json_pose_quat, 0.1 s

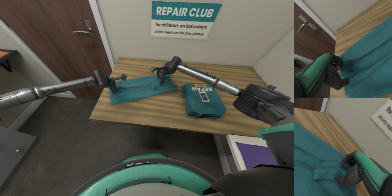R 608 -186 48, 1 0 -100, 100 6 1, 37, tips 15 21 124, 21 73 125, 4 73 125, -12 73 121, -27 74 109. L 561 134 41, 0 0 -100, -100 -9 0, 37, tips 15 -21 124, 21 -73 125, 4 -73 125, -12 -73 121, -28 -75 109. Base. Head -9 49. Camera 110 -12 534, 58 -10 -81, -15 -99 1
{"right": {"position": [0.608, -0.186, 0.048], "rotation": [0.003, 0.687, 0.726, 0.003], "gripper": 0.037, "thumb": [0.015, 0.021, 0.124], "index": [0.021, 0.073, 0.125], "middle": [0.004, 0.073, 0.125], "ring": [-0.012, 0.073, 0.121], "little": [-0.027, 0.074, 0.109]}, "left": {"position": [0.561, 0.134, 0.041], "rotation": [0.001, -0.739, 0.674, 0.001], "gripper": 0.037, "thumb": [0.015, -0.021, 0.124], "index": [0.021, -0.073, 0.125], "middle": [0.004, -0.073, 0.125], "ring": [-0.012, -0.073, 0.121], "little": [-0.028, -0.075, 0.109]}, "base": [0.000, 0.000, 0.000], "head": [-0.150, 0.861]}

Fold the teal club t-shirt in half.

{"right": {"position": [0.612, -0.186, 0.049], "rotation": [0.004, 0.687, 0.726, 0.004], "little": [-0.027, 0.075, 0.109]}, "left": {"position": [0.565, 0.135, 0.042], "rotation": [0.002, -0.739, 0.674, 0.000]}}
